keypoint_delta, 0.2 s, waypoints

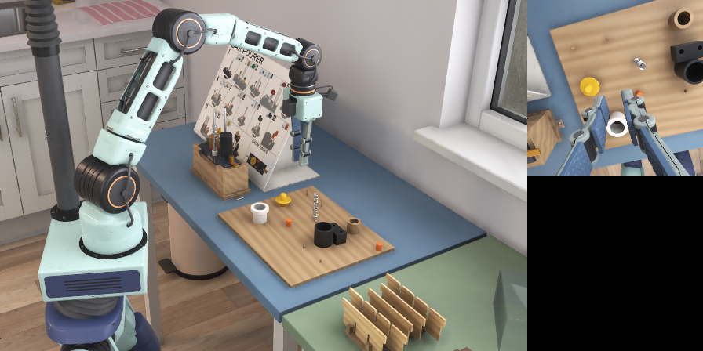R 102 822 1628, 0 100 1, 53 1 -85, 20. Base. Camera 1001, 0 48 88, 100 -1 0

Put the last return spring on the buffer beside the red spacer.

R531524474501499502501499502 B500500500
